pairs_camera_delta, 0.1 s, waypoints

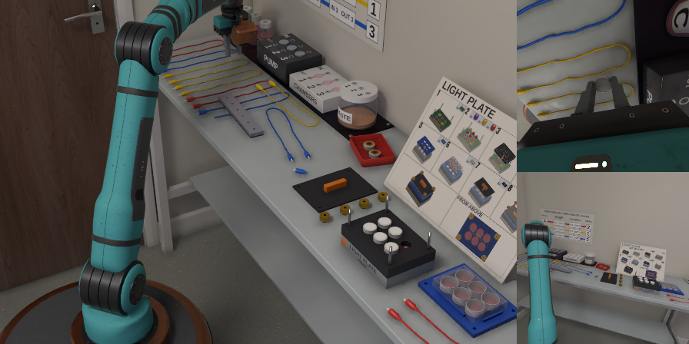R -78 -382 2442, 1 83 56, 89 -26 37, 28. Base. Camera 1110, -2 -83 -56

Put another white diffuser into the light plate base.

position x=+32 y=+33 z=-74 rotation rx=-0.1 ry=-5.2 rz=-3.5 grip=-28 | base forward=+0 left=-1 turn_left=+0.0
